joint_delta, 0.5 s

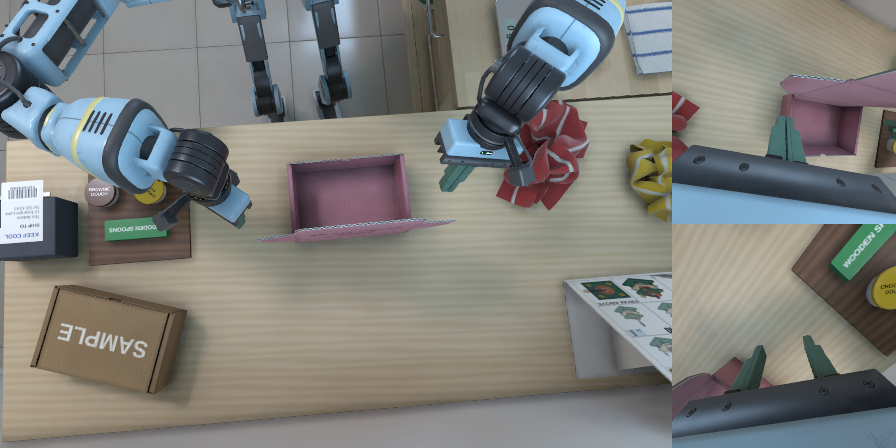R joints 133 39 -90 101 -89 95 -73, 543 -193 89, 17 -8 -98, -70 -71 -6, 53. L joints 141 46 -90 96 -80 76 -136, 586 191 175, 35 -29 -89, -20 -95 23, 0. Torso joints 365. Base. Camera 695 -34 860, -12 4 -99, 21 98 2

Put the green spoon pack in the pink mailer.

R500646483492536513664504 L509496540334653593353499 B500500500
